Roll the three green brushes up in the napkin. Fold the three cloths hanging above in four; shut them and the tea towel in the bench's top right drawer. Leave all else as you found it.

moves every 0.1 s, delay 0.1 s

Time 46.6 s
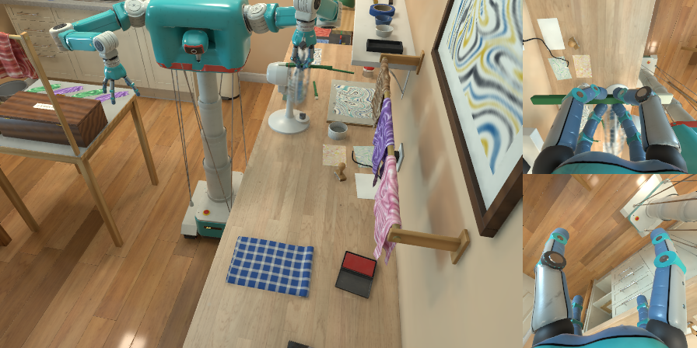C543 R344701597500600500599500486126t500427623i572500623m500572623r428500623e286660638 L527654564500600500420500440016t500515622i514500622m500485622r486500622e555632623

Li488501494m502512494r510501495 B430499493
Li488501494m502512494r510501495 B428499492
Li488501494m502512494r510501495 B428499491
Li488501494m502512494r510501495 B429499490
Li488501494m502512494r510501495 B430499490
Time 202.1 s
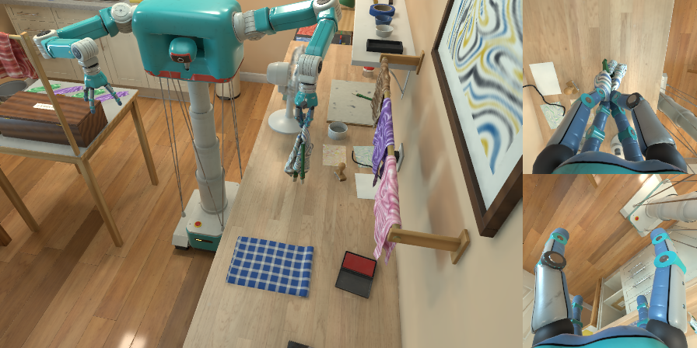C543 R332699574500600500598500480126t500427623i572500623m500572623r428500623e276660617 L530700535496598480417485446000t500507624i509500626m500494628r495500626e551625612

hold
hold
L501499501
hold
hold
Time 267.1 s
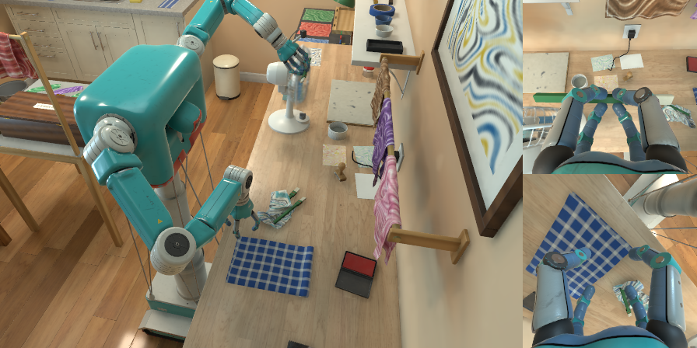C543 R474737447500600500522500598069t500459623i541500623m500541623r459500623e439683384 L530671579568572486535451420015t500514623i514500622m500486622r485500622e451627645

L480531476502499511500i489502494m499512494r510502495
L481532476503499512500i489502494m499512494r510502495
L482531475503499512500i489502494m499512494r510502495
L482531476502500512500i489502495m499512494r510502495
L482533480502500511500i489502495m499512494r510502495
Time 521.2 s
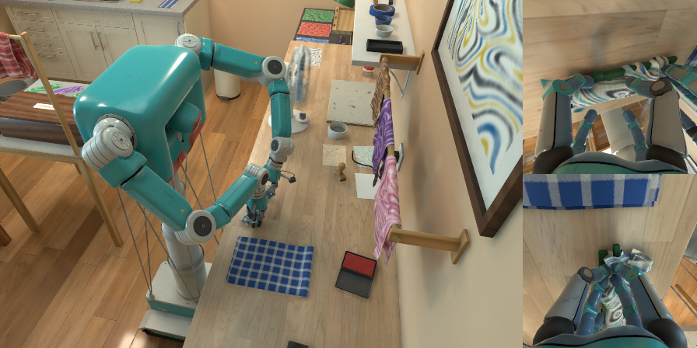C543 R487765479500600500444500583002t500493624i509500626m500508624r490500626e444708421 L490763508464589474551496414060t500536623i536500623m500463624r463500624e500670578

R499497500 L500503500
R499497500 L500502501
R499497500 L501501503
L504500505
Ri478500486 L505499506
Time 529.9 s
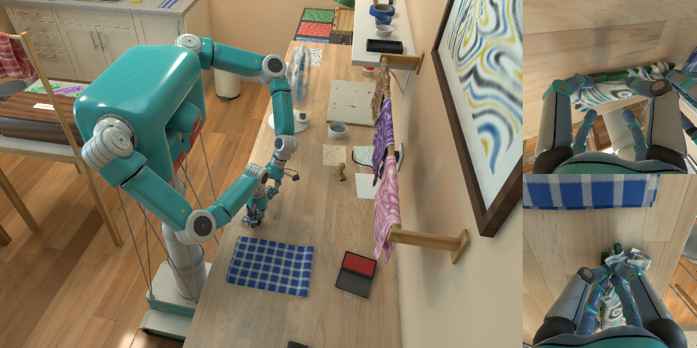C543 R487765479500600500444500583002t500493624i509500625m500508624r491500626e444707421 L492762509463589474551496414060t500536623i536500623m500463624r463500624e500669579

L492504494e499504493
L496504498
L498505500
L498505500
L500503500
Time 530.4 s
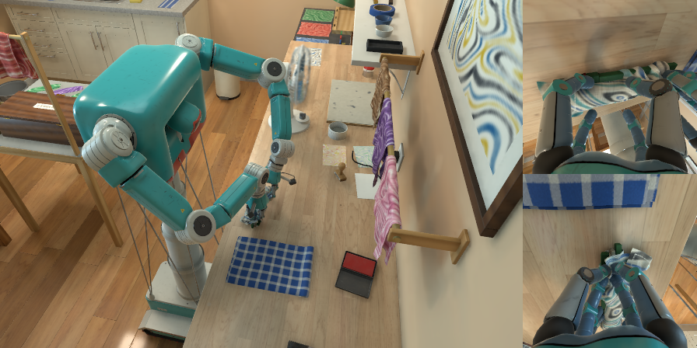C543 R487765479500600500444500583002t500493624i509500625m500508624r491500626e444707421 L490765506464589474551496414060t500536623i536500623m500463624r463500624e499671576

L502501500
L504501500
L505500500i505500502
L505500501i507500502
L506500501i508500502
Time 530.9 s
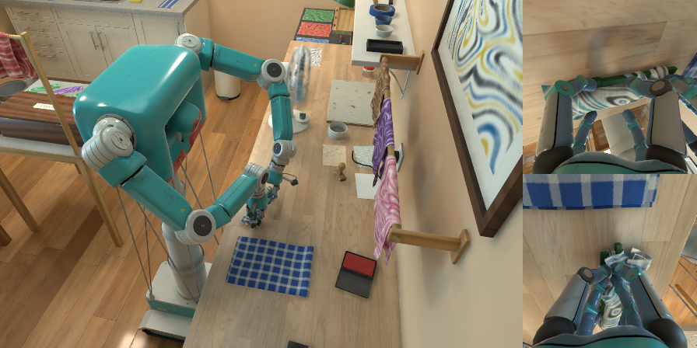C543 R487765479500600500444500583002t500493624i509500625m500508624r491500626e444707421 L492766506464589474551496414060t500536623i532500622m500463624r463500624e499672576

L506500503
L505500505i509500502
L505500506i506500501
L506499505i499500499m500500499
L506498505i497500499
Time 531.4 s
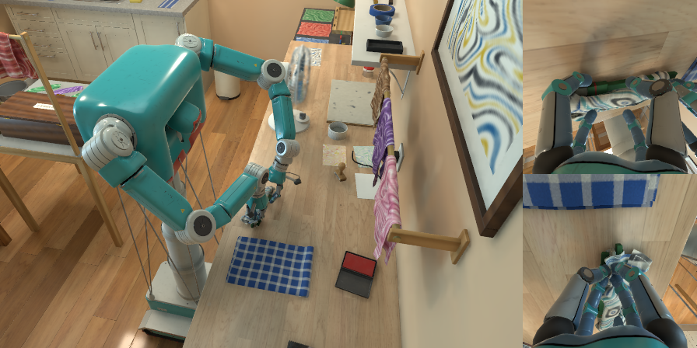C543 R487765479500600500444500583002t500493624i509500625m500508624r491500626e444707421 L495766508463589474551496414060t500536623i540500624m500463624r463500624e499672577

L505498505
L505499505
L505499505
hold
hold
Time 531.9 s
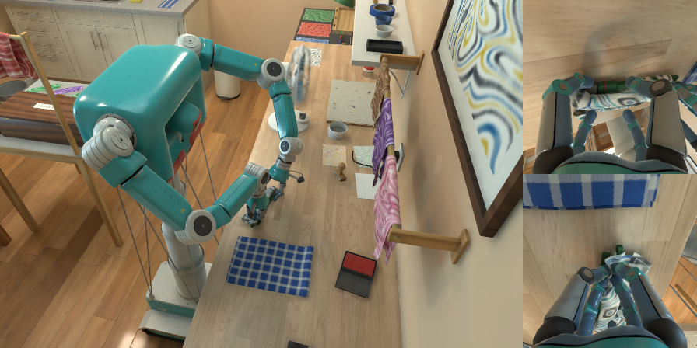C543 R487765479500600500444500583002t500493624i509500625m500508624r491500626e444707421 L498766510464589474551496414060t500536623i537500623m500463623r463500624e499673578

hold
Lm500501500
R499499500 L502498499502499498500t500495500i495500500m500499501r505500500
L507496497505498494500
L510494495507497491500t500499500i499500500m500501500r502500500
L511494494508496490500t500496499i493500498m500510498r507500498
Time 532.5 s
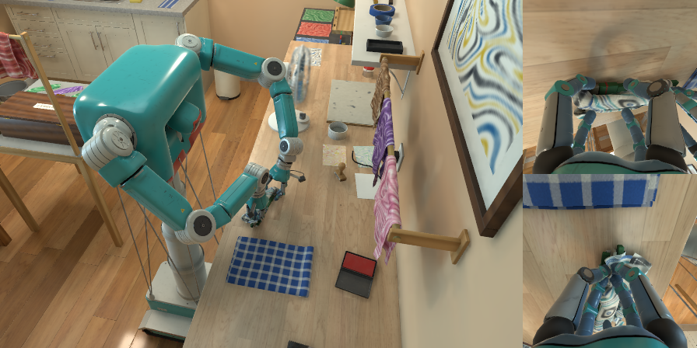C543 R487765479500600500444500583002t500493624i509500625m500508624r491500626e444707421 L500765510469592478553497415058t500532623i534500623m500461624r467500624e499671576

L510495495508496490500t500492497i488500496m500517496r513500496
L510495495508497490500t500488496i483500494m500521494r517500494
L509498495508497490500t500492498i489500497m500512497r511500497
L507503494508496490500t500503502i504500503m500497503r494500503
L505508493508496490500t500503502i504500503m500497503r497500503
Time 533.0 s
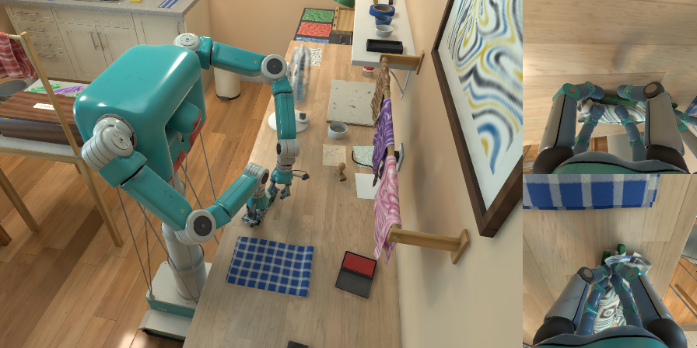C543 R487765479500600500444500583002t500493624i509500625m500508624r491500626e444707421 L507764507488599490558499419029t500522620i519500619m500480619r482500619e501662566

L504509492508496490500t500505502i508500503m500493503r492500503
L500507495506497493500i504500502
L493502499t500502501m500497501
L489500503501500499500
L487499504
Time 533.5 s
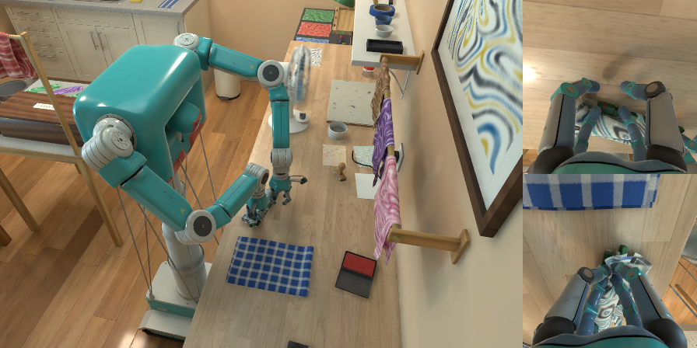C543 R487765479500600500444500583002t500493624i509500625m500508624r491500626e444707421 L507768505500600500562500422042t500528623i527500623m500473623r473500623e499662555

L487499503
L488499503
L488499503
L488498503r499500501
L488499503
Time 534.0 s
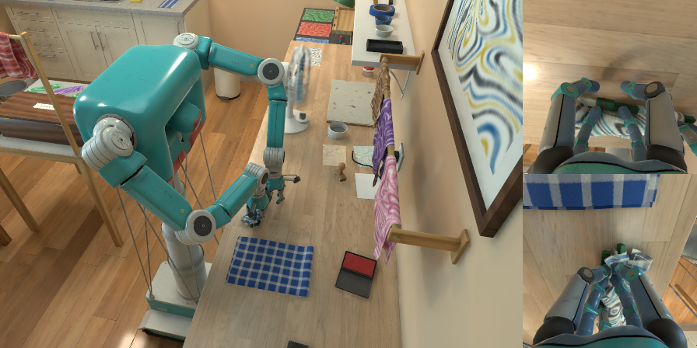C543 R487765479500600500444500583002t500493624i509500625m500508624r491500626e444707421 L501768507500600500562500422042t500528623i528500623m500473623r473500623e499659554

L488499503
L487499503
L488499503r499500500
L491499502e499497495
L499499500
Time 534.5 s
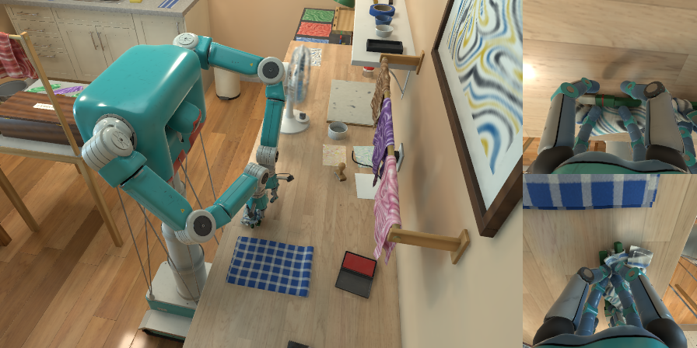C543 R487765479500600500444500583002t500493624i509500625m500508624r491500626e444707421 L495768508500600500562500422042t500528623i528500623m500473623r473500623e499658554

L504499498
L507500498
L506499499
Lr499500500
hold
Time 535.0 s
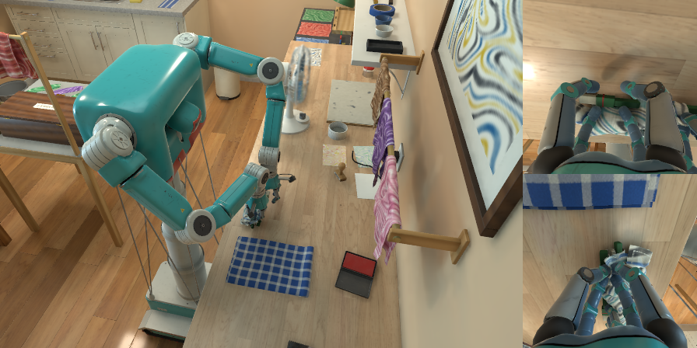C543 R487765479500600500444500583002t500493624i509500625m500508624r491500626e444707421 L497768508500600500562500422042t500528623i528500623m500473623r472500623e499658553

hold
hold
hold
hold
hold
hold
Lr501500500
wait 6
Li499500500m500501500
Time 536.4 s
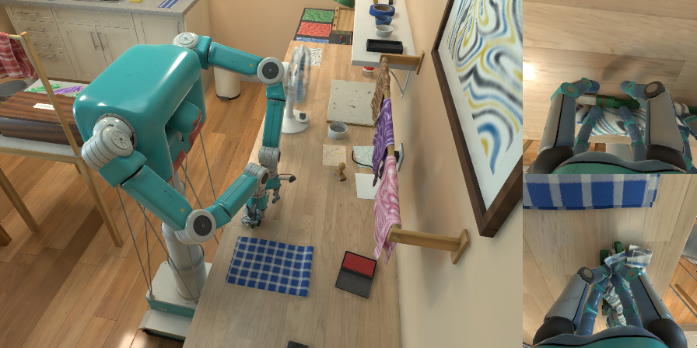C543 R487765479500600500444500583002t500493624i509500625m500508624r491500626e444707421 L497768508500600500562500422042t500528623i528500623m500473623r473500623e499658553

L497499503500503500500t500498499i497500499m500502499r502500499
L494499507500507500500t500495498i492500497m500508497r508500497
L493499509500509500500t500499500i498500500m500501500r501500500
L494499508500508500500t500497500i494500499m500506499r505500499
L496501505500505500500t500493498i489500496m500510497r510500497
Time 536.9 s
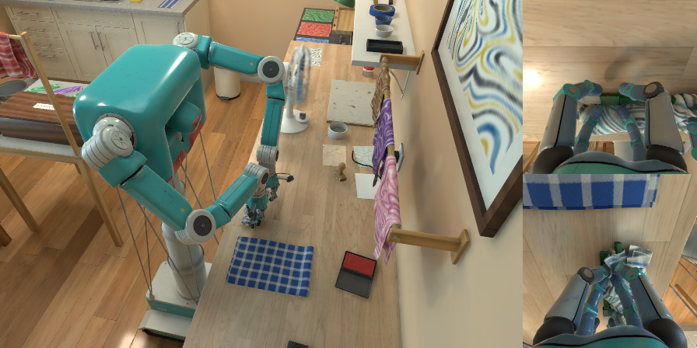C543 R487765479500600500444500583002t500493624i509500625m500508624r491500626e444707421 L495768510500600500554500416035t500525622i523500622m500477622r477500622e500657554

L498502502t500500501i499500500m500500501r500500501
L499503501i506500502m500495502r495500502
L500503500r491500504
L499504500r491500503
L499506500m500497501r490500504
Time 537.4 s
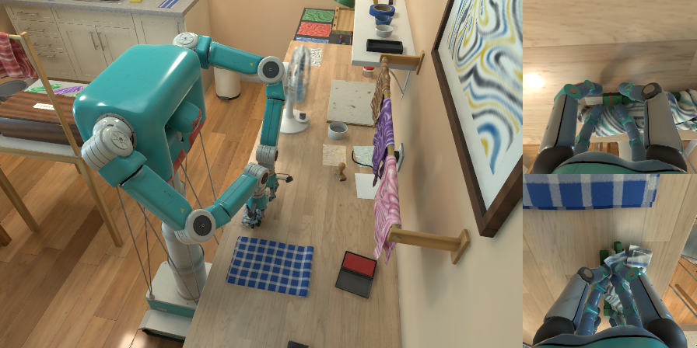C543 R486765479500600500444500583002t500493624i509500625m500508624r491500626e444707421 L495769511500600500552500414034t500525623i524500623m500478622r481500620e500657555

Lr489500504
Lm500496502r487500505
Lr486500506
Lr486500506
L498506502m500495502r485500506
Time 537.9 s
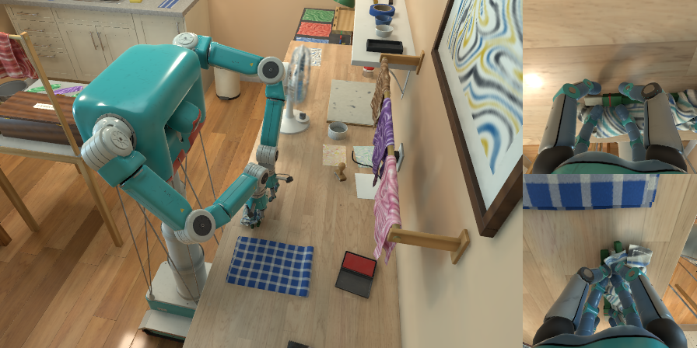C543 R486765479500600500444500583001t500493624i509500625m500508624r491500626e444707421 L495769511500600500552500414034t500525623i525500623m500477622r479500621e500658555

Lr485500506
Lr485500506
L499507502501500499500r485500505
Lt500496500i497500500m500501501r494500504
Lt500488500i489500500m500512500r508500502
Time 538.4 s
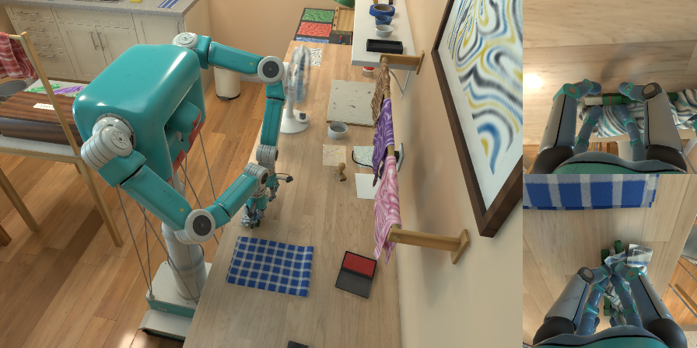C543 R486765479500600500444500583001t500493624i509500625m500508624r491500626e444707421 L495769511500600499551499414037t500525623i525500623m500474623r476500623e500658555

Lt500488500i488500500m500512500r510500501
Lt500497499i495500499m500506499r503500500
Lt500495497i492500496m500508497r503500499
Lt500491495i488500493m500514494r508500496
Lt500488495i485500493m500517493r512500495
